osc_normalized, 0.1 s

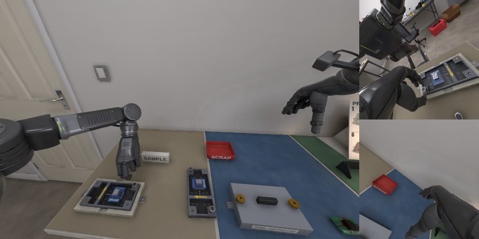R 535 -327 310, 0 0 -100, 100 0 0, 96, tips 15 -12 123, 21 106 124, 4 106 125, -13 107 122, -28 104 102. L 468 241 98, 0 0 -100, 98 19 0, 30, tips 16 -24 124, 24 -69 125, 6 -69 125, -10 -40 66, -21 -39 59. Base. Camera 168 8 498, 87 9 -48, 10 -100 -2

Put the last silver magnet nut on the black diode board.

[0.000, 0.000, 0.000, 0.000, 0.000, 0.000, -1.00, 0.000, 0.000, 0.000, 0.000, 0.000, 0.000, 0.000, 0.000, 0.000, 0.000, 0.000, 0.000, 0.000, 0.000, 0.000, 0.025, 0.022, -0.005, 0.012, -0.007, 0.233, 0.38, 0.000, 0.000, 0.000, 0.000, 0.000, 0.000, 0.000, 0.000, 0.000, 0.000, 0.000, 0.000, 0.000, 0.000, 0.000, 0.000, 0.000, 0.000]
